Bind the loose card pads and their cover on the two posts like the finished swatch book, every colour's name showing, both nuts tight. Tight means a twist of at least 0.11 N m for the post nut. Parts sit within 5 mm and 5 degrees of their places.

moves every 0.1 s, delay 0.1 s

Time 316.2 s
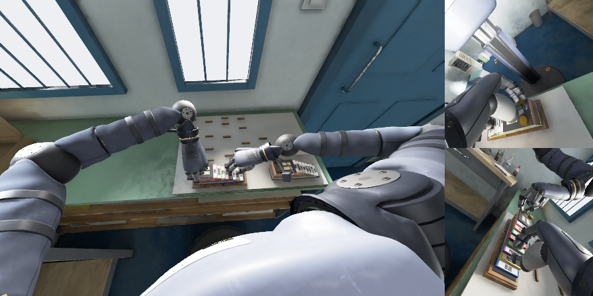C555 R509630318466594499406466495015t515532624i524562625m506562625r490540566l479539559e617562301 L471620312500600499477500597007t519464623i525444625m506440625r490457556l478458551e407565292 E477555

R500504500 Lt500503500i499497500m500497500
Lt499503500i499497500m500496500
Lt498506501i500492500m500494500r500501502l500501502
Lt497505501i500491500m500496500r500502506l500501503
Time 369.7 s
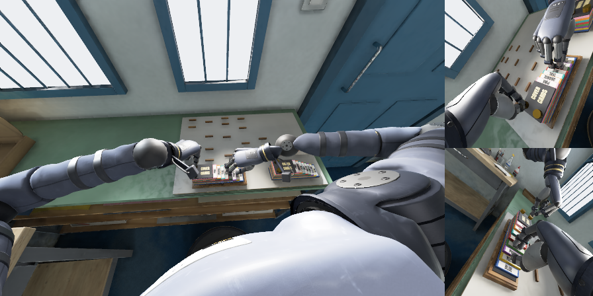C555 R509630318466594499406466495015t515532624i524562625m506562626r490540566l479539559e617562301 L471618322500600500449500414000t512461624i518455623m506457571r490460563l479460556e383570272 E477555

Rm500505502 Lm500500497r500500497l500500498
Lm500500497l500500498
Lm500500497r500499497l500499498
Lm500500497l500499498
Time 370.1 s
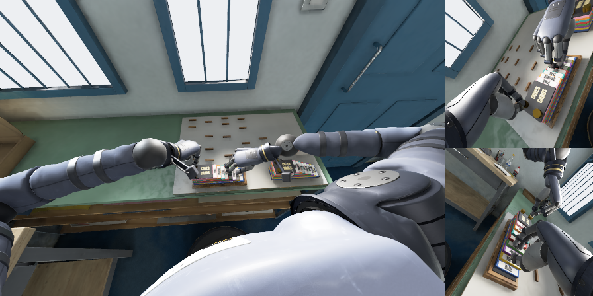C555 R509630318466594499406466495015t515532624i524562625m506562625r490540566l479539559e617562301 L471618322500600500449500414000t511460623i518455623m506456567r490460559l479460554e383570272 E477555

hold
L500500501m500499498r500499499l500499499
Ll500499499
Lm500499499r500499499
Lr500499499
Lr499499499
